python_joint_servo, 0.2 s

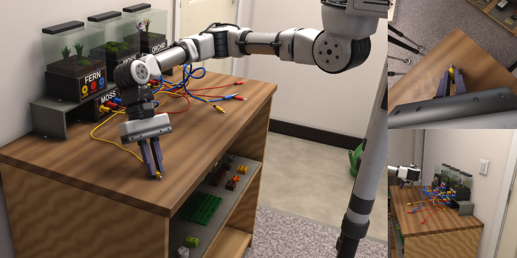R joints 21 81 -94 104 109 -77 -69, 565 313 16, -43 26 -86, 52 85 -1, 12. Torso joints 600. Camera 166 1032 525, 35 -83 -44, -91 -42 5
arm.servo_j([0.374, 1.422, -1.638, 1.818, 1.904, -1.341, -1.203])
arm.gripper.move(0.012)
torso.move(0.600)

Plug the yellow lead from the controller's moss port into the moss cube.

arm.servo_j([0.385, 1.443, -1.600, 1.833, 1.928, -1.364, -1.176])
arm.gripper.move(0.000)
